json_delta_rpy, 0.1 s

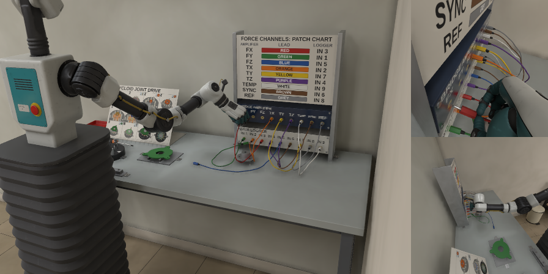R 619 -497 154, 41 -3 -91, -9 -100 0, 0, tips 17 36 107, 20 52 108, 6 44 68, -10 42 60, -21 40 54. Base. Camera -926 -1054 736, 84 41 -36, 42 -91 -5

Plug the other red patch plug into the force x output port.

{"arm": {"position": {"x": 1.7, "y": 0.0, "z": 0.3}, "rotation": {"roll": 0.1, "pitch": 0.0, "yaw": -0.2}, "grip": 0.01}}
